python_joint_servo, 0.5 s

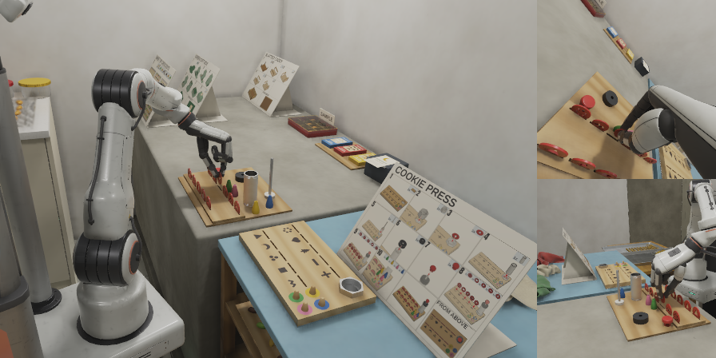R joints -47 20 93 -73 84 58, 564 307 893, -1 -29 -96, 93 -35 10, 0, tips 22 56 176, 23 75 178, 9 61 97, -14 57 86, -30 57 78. Torso joints 356. Base. Camera -196 -792 1520, 60 67 -44, 76 -65 6
arm.servo_j([-0.828, 0.358, 1.622, -1.266, 1.469, 1.010])
arm.gripper.move(0.000)
arm.move_thumb(0.022, 0.056, 0.176)
arm.move_index(0.023, 0.075, 0.178)
arm.move_middle(0.009, 0.061, 0.097)
arm.move_ring(-0.014, 0.057, 0.086)
arm.move_little(-0.030, 0.057, 0.078)
torso.move(0.356)
base.move(0.000, 0.000, 0.000)

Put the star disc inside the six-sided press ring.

arm.servo_j([-0.828, 0.354, 1.611, -1.267, 1.483, 0.991])
arm.move_thumb(0.023, 0.066, 0.174)
arm.move_index(0.025, 0.064, 0.175)
arm.move_middle(0.009, 0.063, 0.089)
arm.move_ring(-0.015, 0.060, 0.081)
arm.move_little(-0.030, 0.058, 0.073)
